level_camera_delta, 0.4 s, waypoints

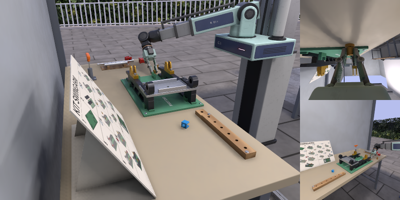R 13 407 1284, 23 69 -68, 95 0 33, 18. Base. Camera 1237, -1 43 91, 100 3 0

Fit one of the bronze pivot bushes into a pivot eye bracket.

R490440470501496510482 B500500500
